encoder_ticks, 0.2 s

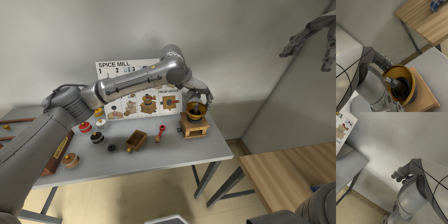R joints 84 120 -59 102 -70 76 -172, 442 -497 353, 0 0 -100, 100 0 0, 104, tips 9 -10 133, 25 112 135, 7 113 135, -11 113 131. L joints 82 18 -57 102 81 -70 7, 514 -211 142, 0 0 -100, 0 100 0, 85, tips 11 -2 134, 26 -103 136, 7 -102 135, -11 -46 60. Torso joints 586. Base. Camera 136 -18 490, 72 -13 -68, -18 -98 0
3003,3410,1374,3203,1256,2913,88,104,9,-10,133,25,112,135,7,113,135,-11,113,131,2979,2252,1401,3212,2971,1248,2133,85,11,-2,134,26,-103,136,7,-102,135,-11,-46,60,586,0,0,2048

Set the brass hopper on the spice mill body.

3003,3411,1374,3203,1256,2913,88,104,9,-10,133,25,112,135,7,113,135,-11,113,131,2975,2252,1398,3213,2967,1251,2132,70,12,-44,130,24,-82,137,7,-80,132,-11,-46,60,586,0,0,2048
